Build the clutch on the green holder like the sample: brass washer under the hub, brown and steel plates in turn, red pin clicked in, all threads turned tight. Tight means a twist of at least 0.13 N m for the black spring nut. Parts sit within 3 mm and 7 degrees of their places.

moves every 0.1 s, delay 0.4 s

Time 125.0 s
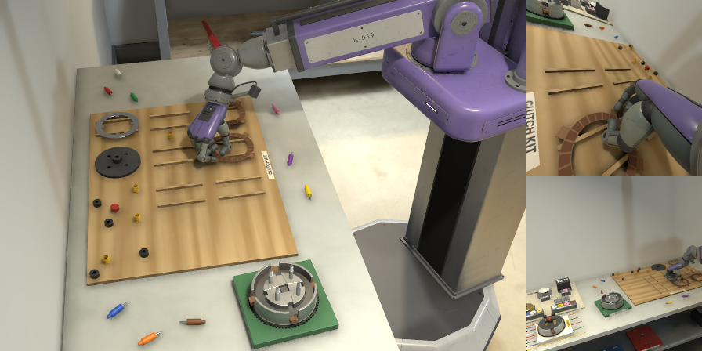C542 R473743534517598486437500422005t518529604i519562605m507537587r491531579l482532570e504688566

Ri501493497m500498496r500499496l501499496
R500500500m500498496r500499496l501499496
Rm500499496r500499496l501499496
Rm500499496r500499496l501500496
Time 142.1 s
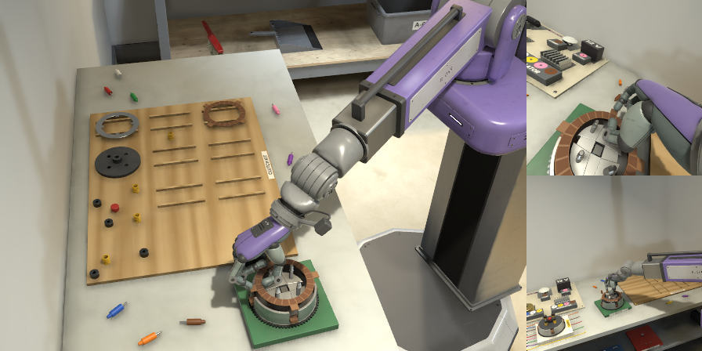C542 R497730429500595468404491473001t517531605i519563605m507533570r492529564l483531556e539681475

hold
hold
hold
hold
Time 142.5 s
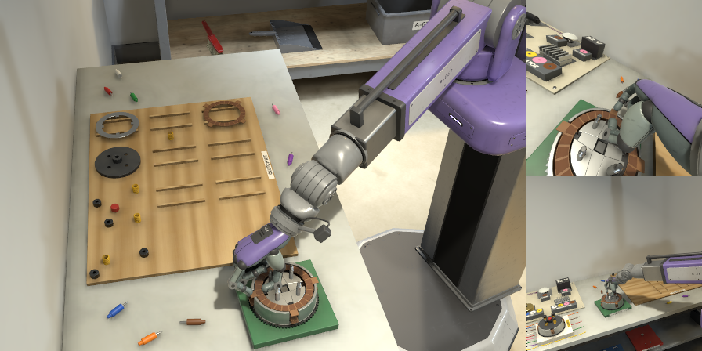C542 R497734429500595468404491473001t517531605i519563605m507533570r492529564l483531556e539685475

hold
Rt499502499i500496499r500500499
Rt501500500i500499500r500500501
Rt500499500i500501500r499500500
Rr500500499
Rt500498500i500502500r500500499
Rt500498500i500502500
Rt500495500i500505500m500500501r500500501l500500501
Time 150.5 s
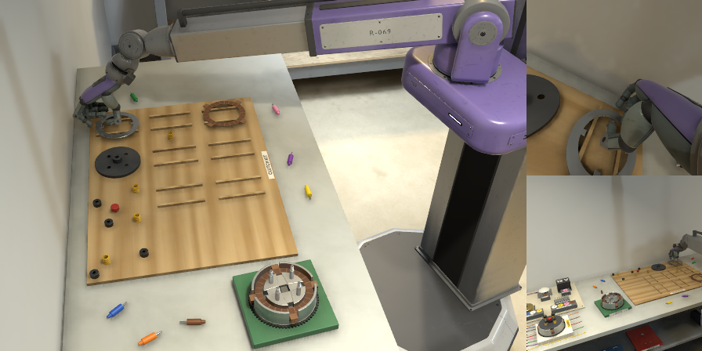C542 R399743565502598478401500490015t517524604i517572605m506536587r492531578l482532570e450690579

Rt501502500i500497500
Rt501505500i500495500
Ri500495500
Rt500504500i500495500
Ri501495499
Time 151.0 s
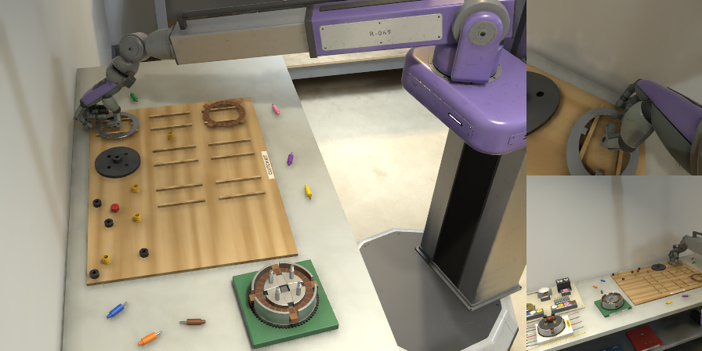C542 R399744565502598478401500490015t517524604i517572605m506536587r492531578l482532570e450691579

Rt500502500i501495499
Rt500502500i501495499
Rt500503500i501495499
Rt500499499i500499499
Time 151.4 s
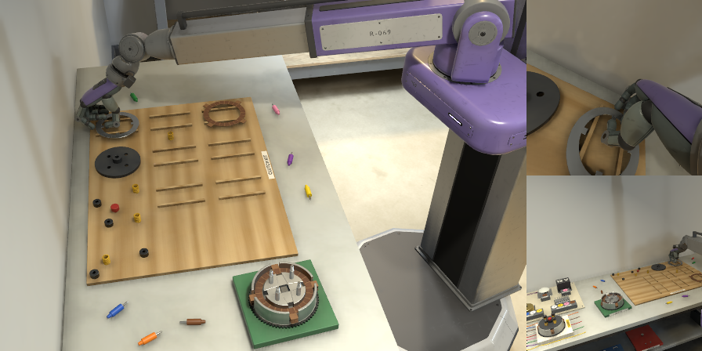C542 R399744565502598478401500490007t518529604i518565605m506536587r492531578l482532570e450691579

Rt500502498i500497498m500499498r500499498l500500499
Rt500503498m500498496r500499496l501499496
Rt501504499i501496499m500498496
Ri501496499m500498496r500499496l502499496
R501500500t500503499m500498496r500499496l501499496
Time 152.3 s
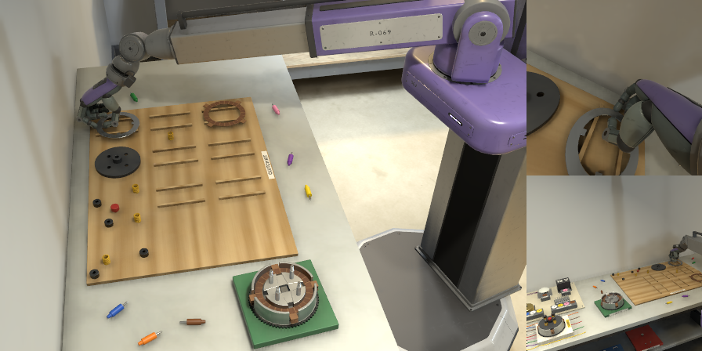C542 R399744565502598478401500490000t518532604i519560604m506534582r492530574l483531565e450691579

Rm500500497r500500497l500500499
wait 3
R500499500t500502498r500501498
R500496500
R500492500
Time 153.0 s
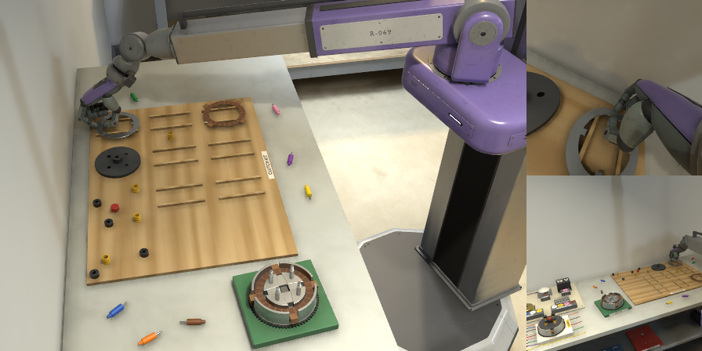C542 R399744565502598478401500490000t518532605i519560604m507533575r492529568l483531560e450691579

R501488500
R502482500
R502476499
R503468497
R505461494
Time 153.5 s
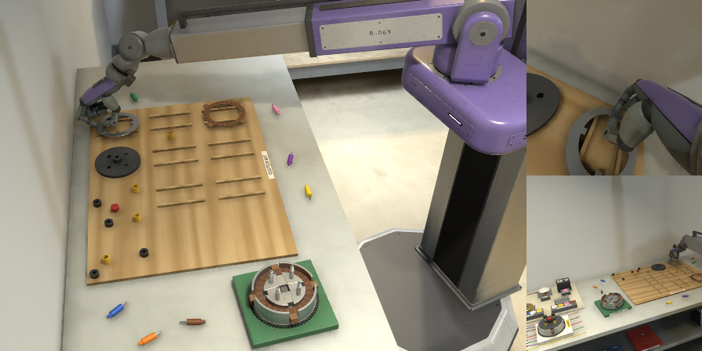C542 R399743565502598478401500490000t518533605i519560604m507533575r492530568l483531560e450690579

R511452487501499500500
R518450477
R528457464500499500500
R535469455499499500500
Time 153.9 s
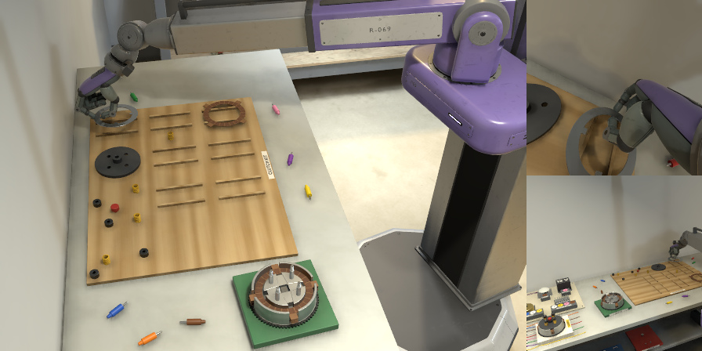C542 R399736565502598478401500490000t518533605i519560604m507533575r492530568l483531560e450683579

R541483447
R543493445500498500500
R543499444
R542499444
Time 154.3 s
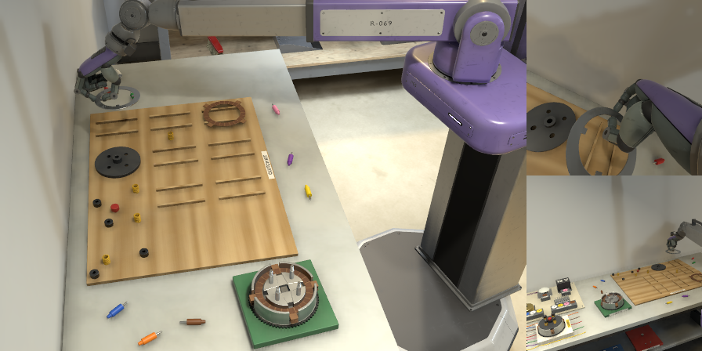C542 R405717556502598479401500489000t518533605i519560604m507533575r492530568l483531560e457667571

R542499445499499499500
R543499444499498499500
R543499445
R543499444500498500500
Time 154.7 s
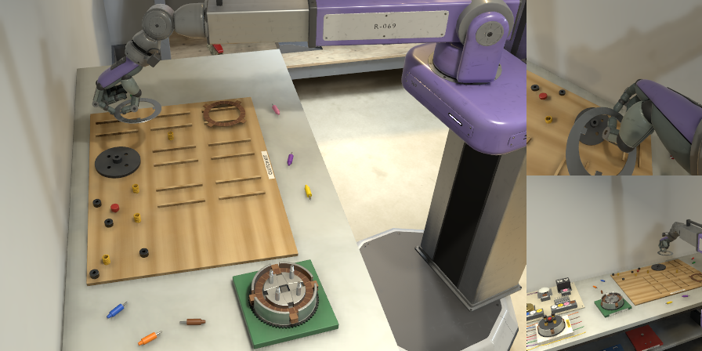C542 R421713535502598479401499487000t518533605i519560604m507533575r492530568l483531560e473664553

R542499445500498500500
R542499445
R543499445499498499500
R543499444
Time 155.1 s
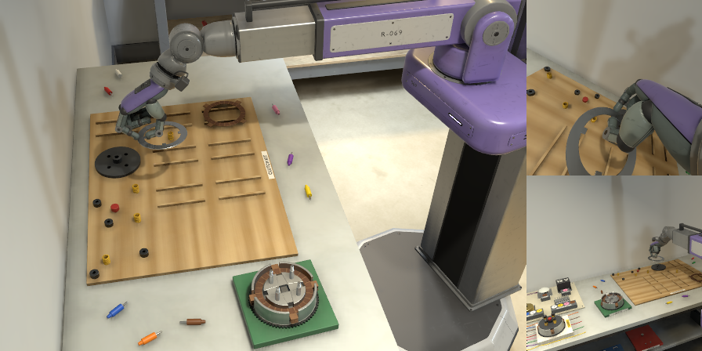C542 R438713513503598479401500485000t518533605i519560604m507533575r492530568l483531560e488664535

R543499444500498499500
R543499444500498500500
R543499445
R542499445499498500500
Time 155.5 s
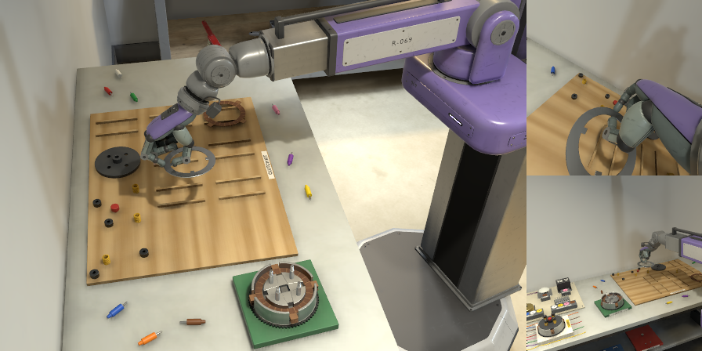C542 R454713491503598479401500483000t518533605i519560604m507533575r492530568l483531560e503664518

R542499445
R542499445499498499500
R541500447
R540502449
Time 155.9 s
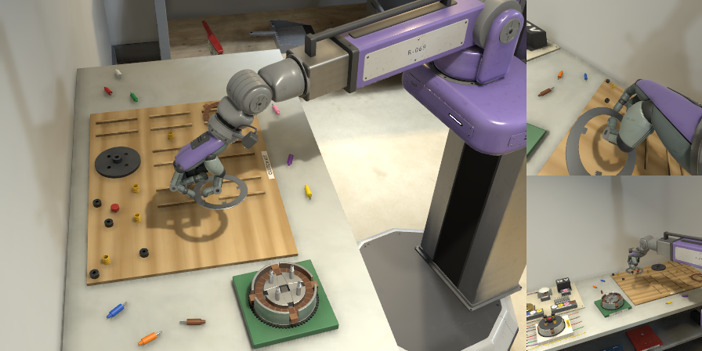C542 R469713471503598479402500482000t518533605i519560604m507533575r492530568l483531560e518664500

R535507454
R529511463500499500500
R518516477
R510518489
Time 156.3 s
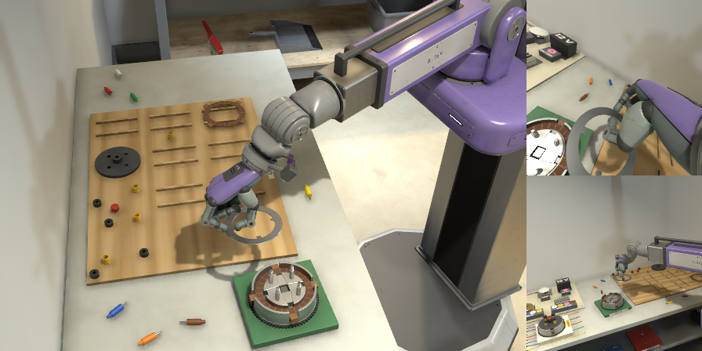C542 R487713446504598479402500480000t518533605i519560604m507533575r492530568l483531560e530664483

R503514497
R501506500
hold
hold
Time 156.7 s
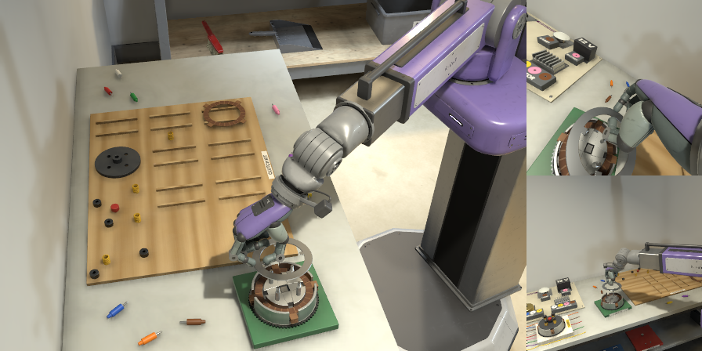C542 R498717432504598479402499479000t518533605i519560604m507533575r492530568l483531560e539668470

R500499501
hold
hold
hold
hold
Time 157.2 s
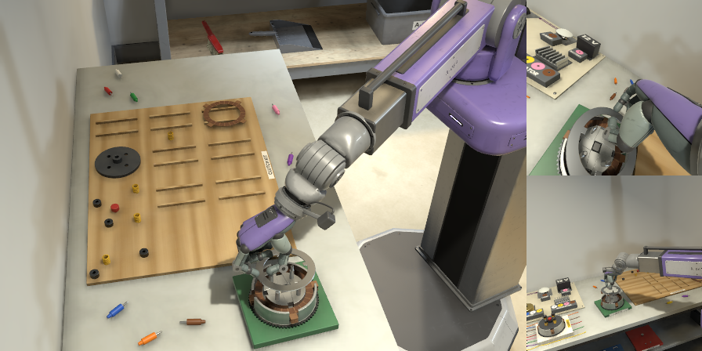C542 R500721430504598479402500479000t518533605i519560604m507533575r492530568l483531560e540671469

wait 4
R500499502
hold
R500499502
hold
hold
R500500501504501502500
R501503501508502504500
R501508500507501504500
R501512501
R500514502501500500500
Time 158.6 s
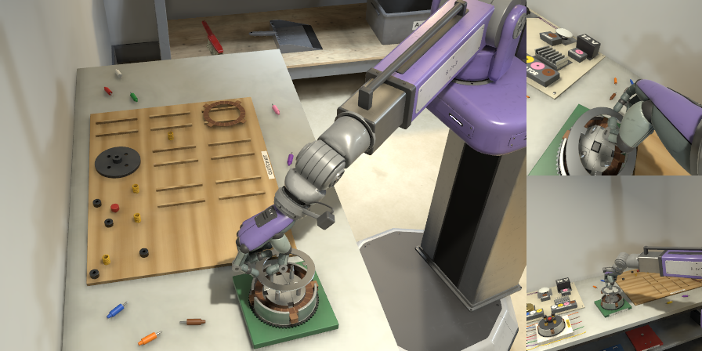C542 R499722430504598479402500479000t518533605i519560604m507533575r492530568l483531560e540671469

R500514501
R500515501
R501514501
R500511501
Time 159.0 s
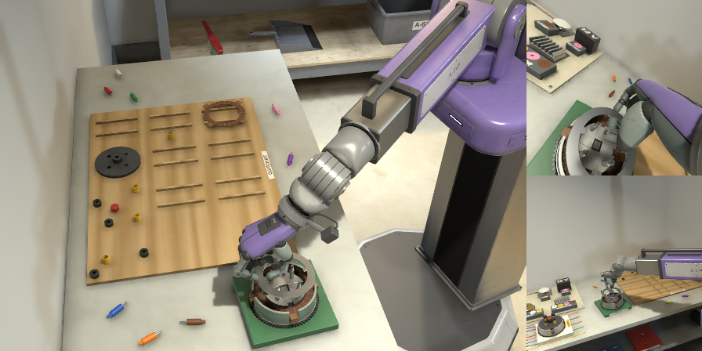C542 R500726430500599487402497480000t518533605i519560604m507533575r492530568l483531560e541673466

R500507501
R500504501
hold
hold
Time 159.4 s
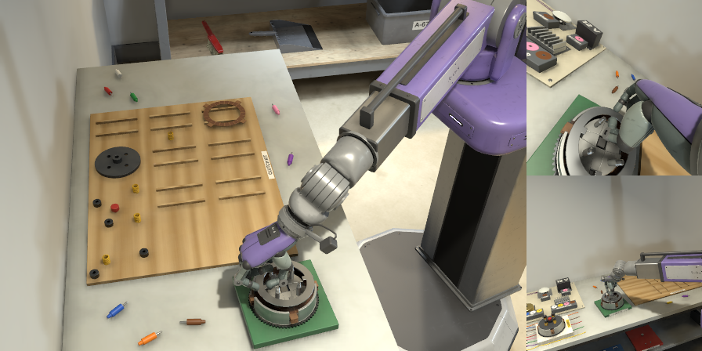C542 R500732430500599487402498480000t518533605i519560604m507533575r492530568l483531560e541678465

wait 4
Rt499501498i500498498m500501501r499500499l501500502
Rt499496499i500504500m500501503r499500503l500500502
Rt498491500i499511501m500502506r499501507l500501508
Rt499490502i498514502r499502506l500501508
Rt499493501r500502505
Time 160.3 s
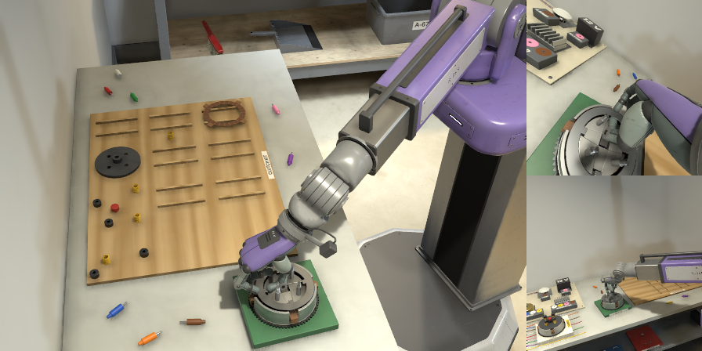C542 R500733430500599487402498480000t518533605i519560604m507533575r492530568l483531560e541680465

Rt500497500m500501503r500501503l500502504
Rm500502506l500501502
Rl500501502
Rr500499501
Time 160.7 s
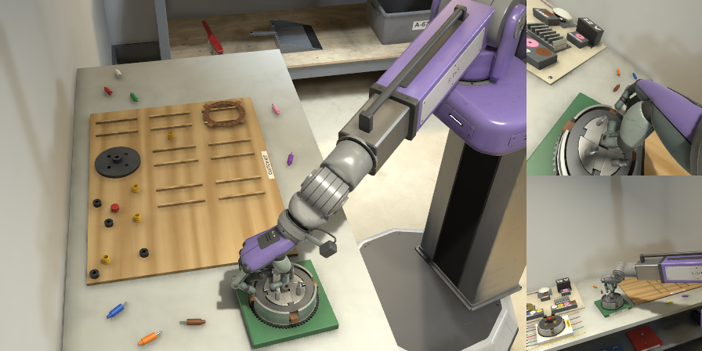C542 R500733430500599487402498480012t517525605i518569605m507534580r491531574l482531566e541680465

hold
hold
hold
R500494501
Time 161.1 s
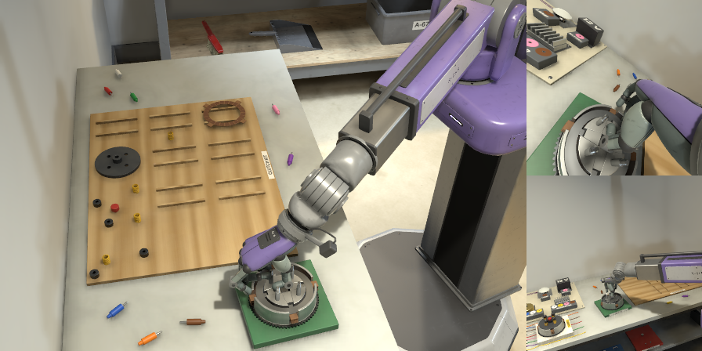C542 R500733430500599487402498480018t517522605i517574605m507536585r491532577l482532569e541680465

R500485501
R499473505r500500499
R498464512
R493464526500498500500
R486472545499495500500
R480484559499493500500
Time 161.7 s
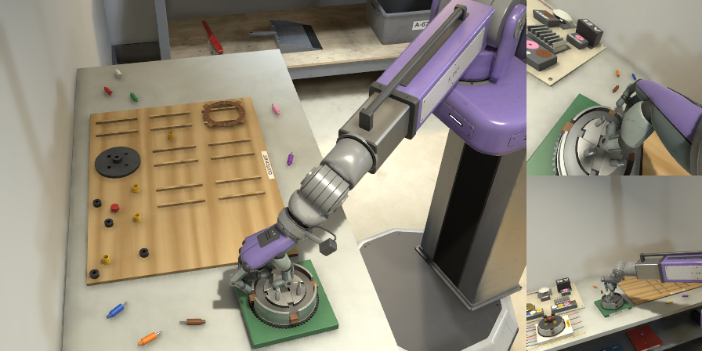C542 R500731430500599487402498480018t517522605i517574605m507536587r491531578l482532570e541678465

R475492565499493500500
R474497565499492499500
R475499565499491499500
R477499566499490499500
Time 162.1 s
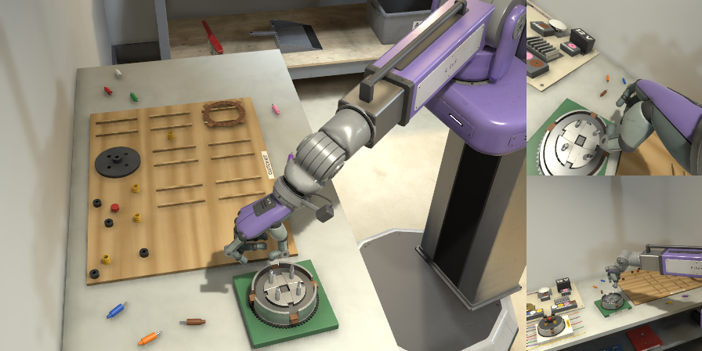C542 R497719439501599487403498477018t517522605i517574605m507536587r491531578l482532570e539668475

R479500567499490500500
R481500567499490500500
R483500568500490499500
R484499568500489499500
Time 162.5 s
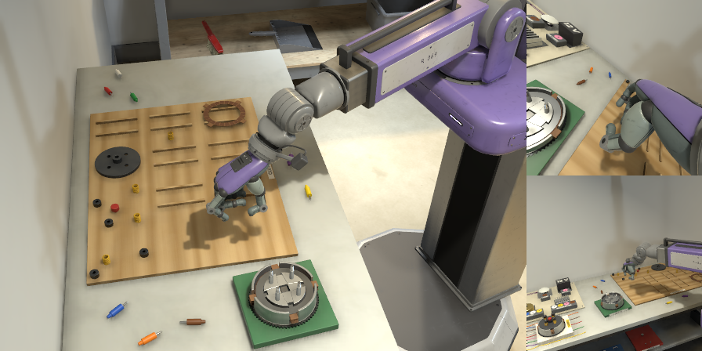C542 R487717464503599485406498467018t517522605i517574605m507536587r491531578l482532570e531667499

R484499568500489499500
R485499569500489499500
R487499568500489499500
R489500568500489499500
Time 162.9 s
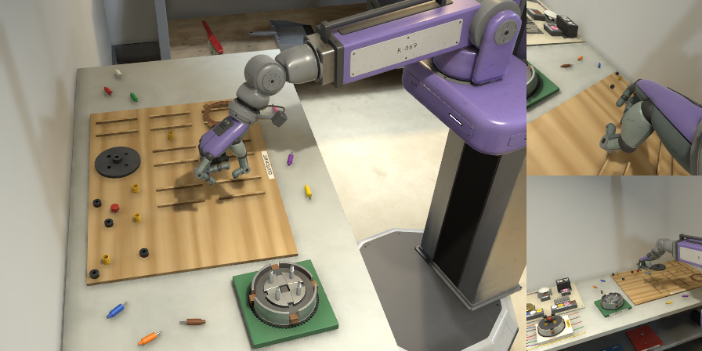C542 R480717490506599484411498454018t517522605i517574605m507536587r491531578l482532570e523667523

R492500569500490499500
R494500569500490498500
R496500569500490498500
R494505568500490498500
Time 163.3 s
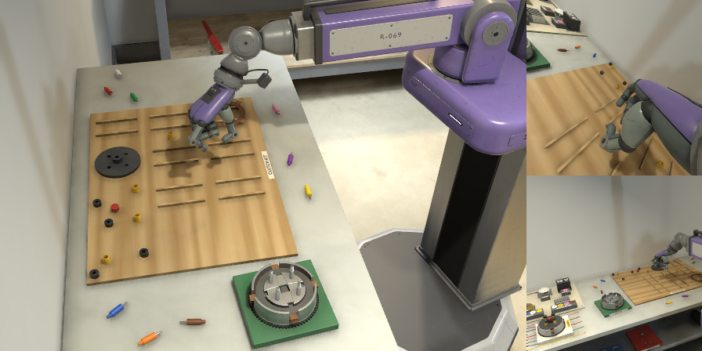C542 R474717517510598484419499441018t517522605i517574605m507536587r491531578l482532570e515667547

R493514566500491499500
R491526556500492499500
R493538541501494499500
R495542524501496499500
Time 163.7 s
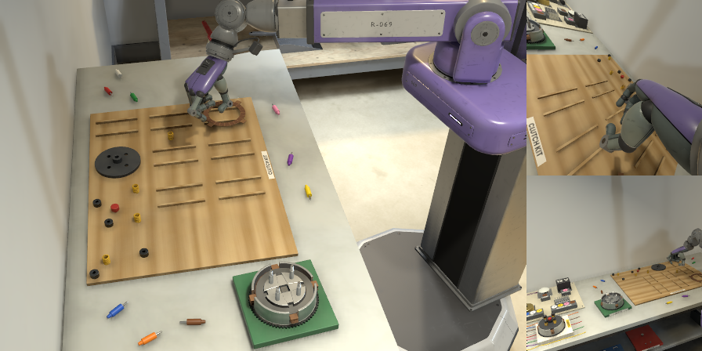C542 R472717544513598485428499431018t517522605i517574605m507536587r491531578l482532570e507667570

R498537512501497499500
R499525504
R500512501
R500504499
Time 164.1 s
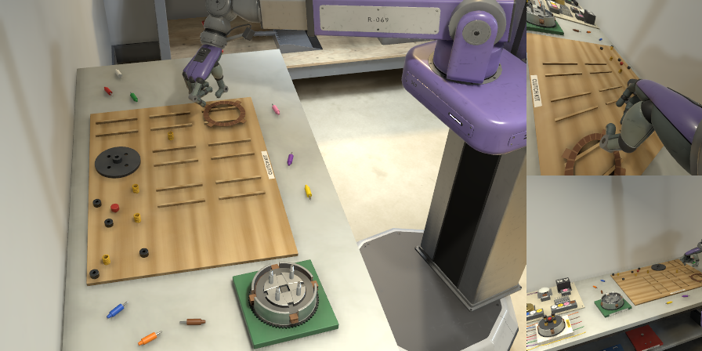C542 R469726566516598485436499423018t517522605i517574605m507536587r491531578l482532570e500675590

hold
hold
R501499500
hold
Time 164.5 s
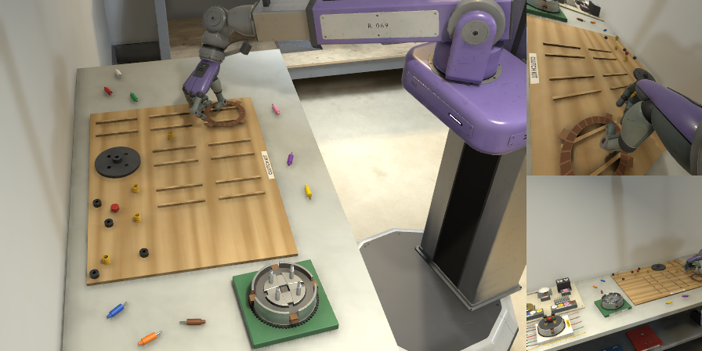C542 R468737569517597486438500422018t517522605i517574605m507536587r491531578l482532570e497684593

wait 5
R500500499
hold
hold
hold
R501500500
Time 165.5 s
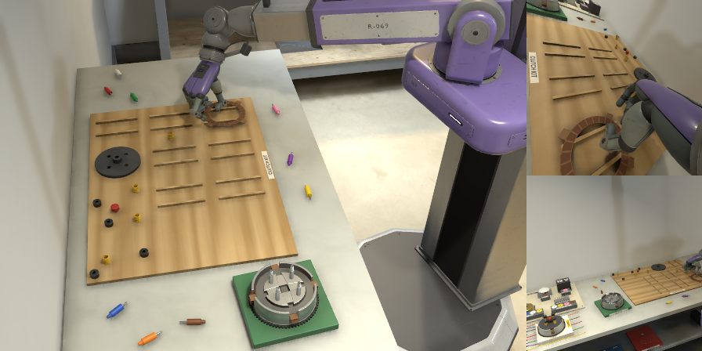C542 R468737569517598486438500422018t517522605i517574605m507536587r491531578l482532570e498684593

R501503500
R501505499
R500506499
R500505499
R500505499
R501506499
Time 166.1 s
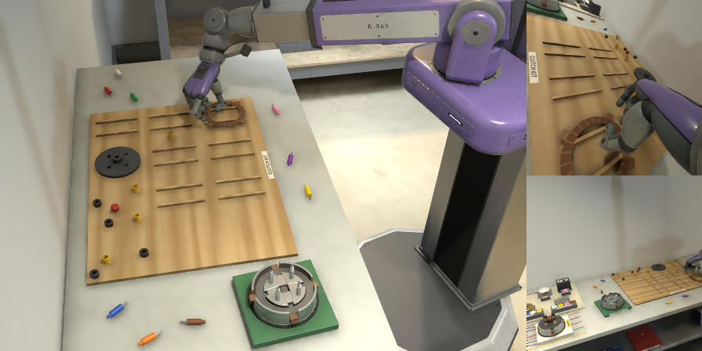C542 R468738569517598486438500422018t517522605i517574605m507536587r491531578l482532570e498685592

R501506500
R501506500
R500505500
R500506500
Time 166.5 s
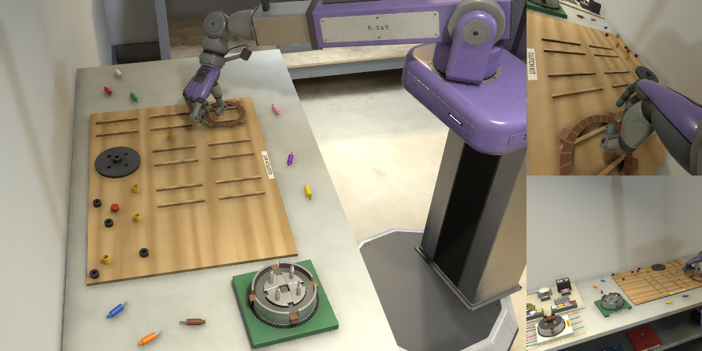C542 R468740568517598486438500422018t517522605i517574605m507536587r491531578l482532570e497687592

R500505500
R500499500
hold
hold
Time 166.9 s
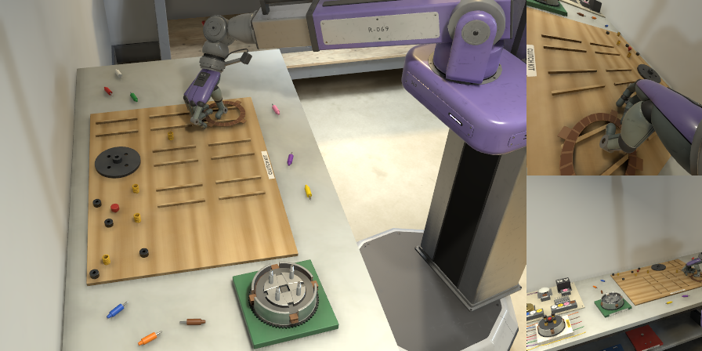C542 R468743568517598486438500422018t517522605i517574605m507536587r491531578l482532570e497689592

hold
hold
hold
hold
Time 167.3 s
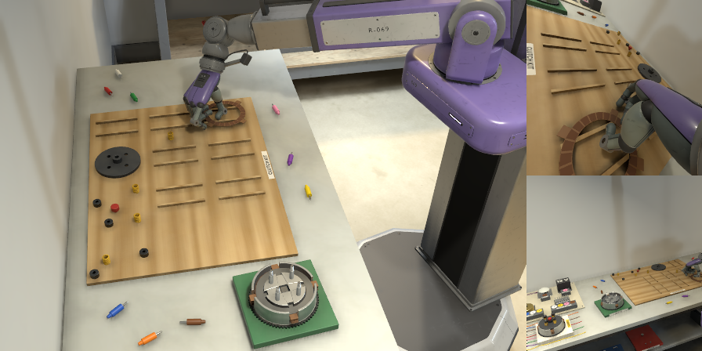C542 R468743568517598487438500422018t517522604i517574605m507536587r491531578l482532570e497689592

Rt500504499i500496500
Rt501505499i501495500
Ri501495500
Rt501503500i501495500
Ri500495500
Rt500502500i500495499
Rt500502500i501495499
Rt500503500i501495499
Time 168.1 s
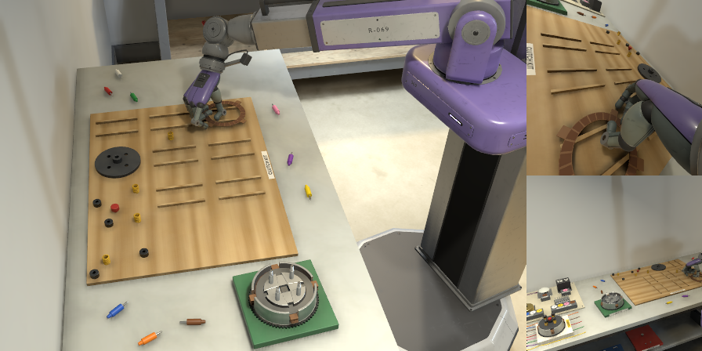C542 R468743568517598486438500422011t517526604i518569605m507536587r491531578l482532570e497689592

Rt500503500i501495499
R501500500t500499500i500495499
Rt500501499i500498499m500500499
Rt500504498i501496497m500498496r500499496l501499497
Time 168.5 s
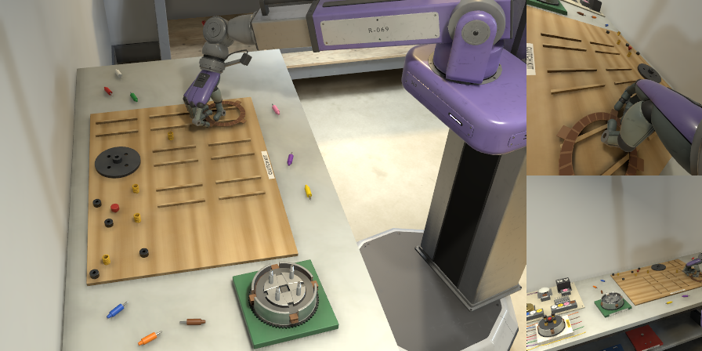C542 R468743568517598486438500422006t518529604i518563605m507536587r491531578l482532570e497689592

Rt500505498i501496497l502499496
Ri501495497m500498496r500499496
Rm500498496r500499496l502500496
Rm500498496r500499496l501499496
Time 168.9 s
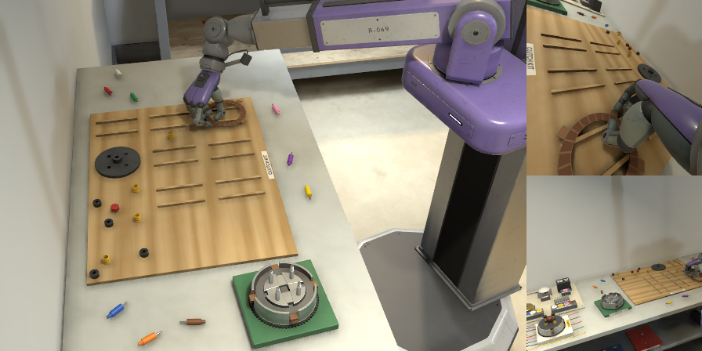C542 R468743568517598486438500422005t518529604i518561605m507536586r491531578l482532570e497689592

R500501500m500499496r500499496l501499496
Rm500499496r500499496l501499496
Rt499502499m500499496r500499496
Rm500499496r500499496l500500498
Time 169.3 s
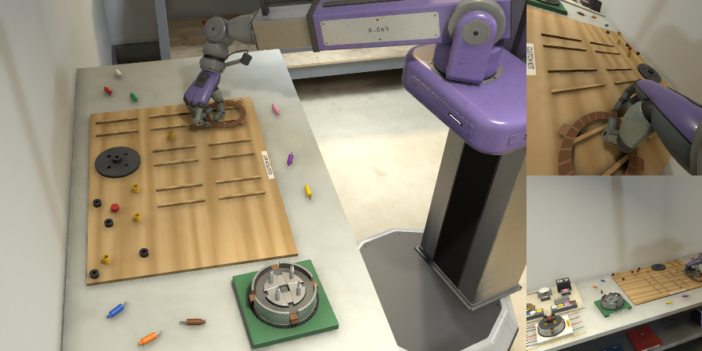C542 R468743568517598486438500422002t518531604i518563605m507534582r492530574l483531565e497689592

R500500500m500499496r500499496l500501498
hold
Rm500500497r500500497l500501499
hold
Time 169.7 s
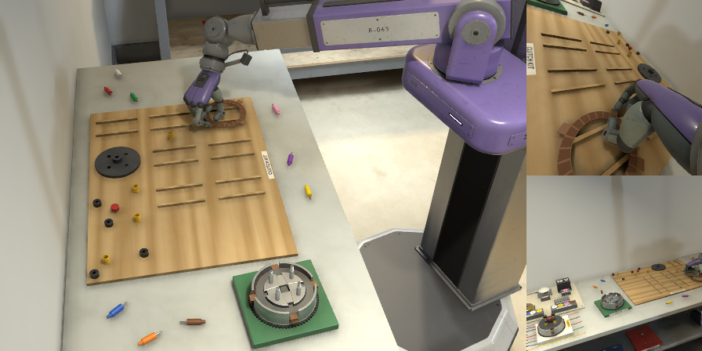C542 R468743568517598486438500422001t519531604i518563605m507532576r492528569l484530560e497689592

hold
R501498500m500501498r500501498l501500500
R501495500
R500492499
R500489499
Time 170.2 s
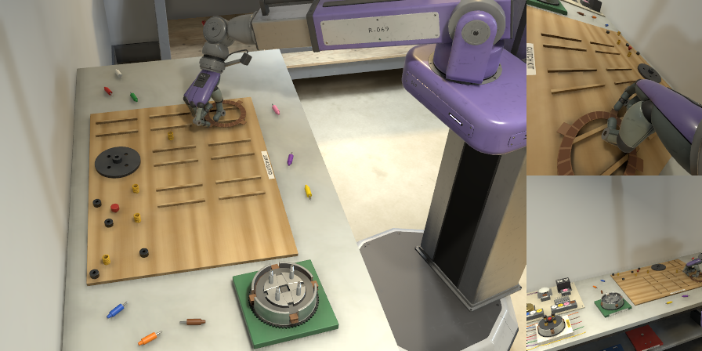C542 R468743568517598486438500422001t519531604i518563605m507532572r492528566l483531557e497689592

R501484499500501500500
R501478499500502500500
R502469496500503500500
R502462492500503500500
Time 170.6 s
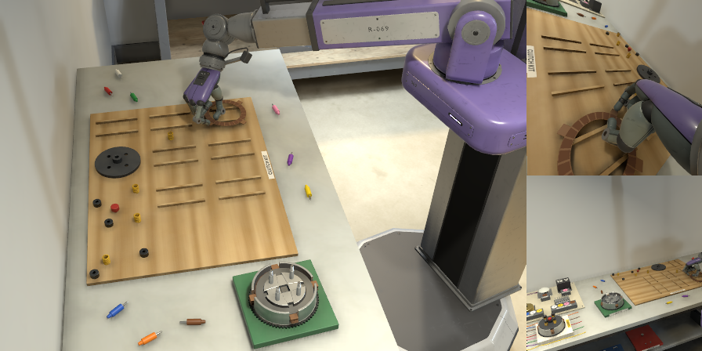C542 R468741568517598486438500422002t518531605i518563605m507533570r492529565l483531557e497688592

R504454482500504500500
R506452470500506500500
R510461454500507500500
R511473442500508500500
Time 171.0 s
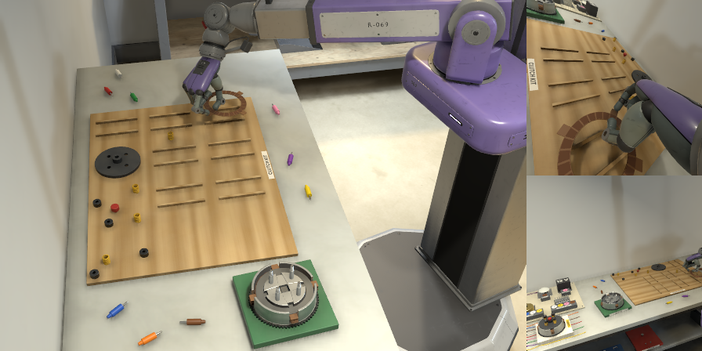C542 R468732567517598486435500424002t518531605i518563605m507533570r492529565l483531557e499681591

R510487434499509500500
R508494431499510501500
R508499430499510501500
R509500430500511500500t498502497i501494497r500500498
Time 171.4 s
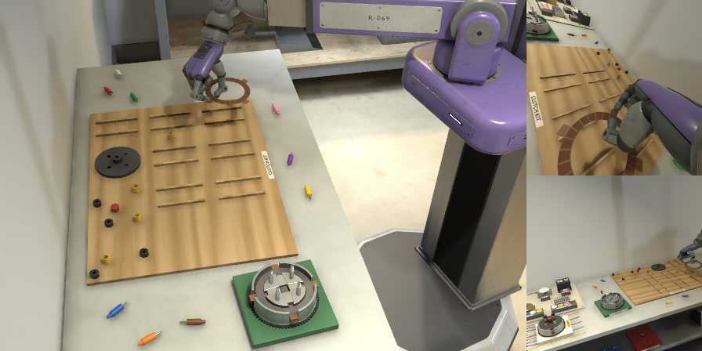C542 R471716554516598485430501429002t518531605i518563605m507533570r492529565l483531557e504667581

R511500431499511500500
R513500430499511500500
R515500430499510501500
R515500431500510501500
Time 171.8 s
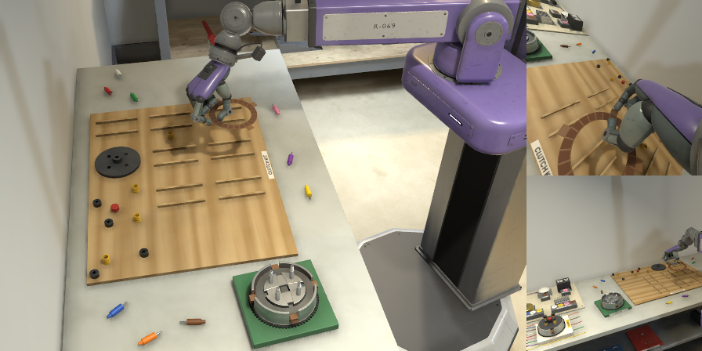C542 R474713527513598484421500439002t518531605i518563605m507533570r492529565l483531557e511664558

R516500431500511500500
R516500432499511500500
R518499432499510500500
R520499433499510500500
